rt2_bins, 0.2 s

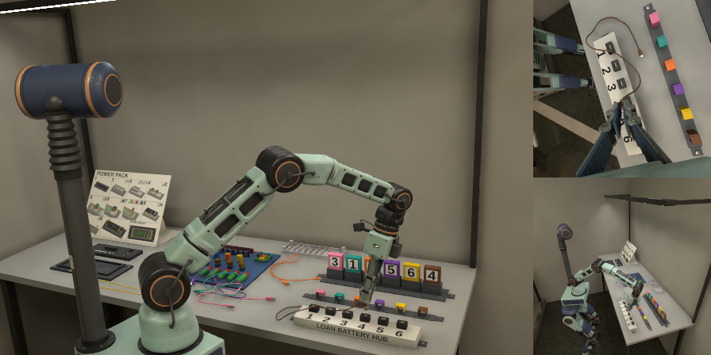R 510 -237 957, -22 18 -96, 97 17 -19, 6. Base. Camera -633 -887 1644, 73 63 -26, 64 -77 -6

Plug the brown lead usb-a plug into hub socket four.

0 129 129 125 128 131 128 255 128 128 128
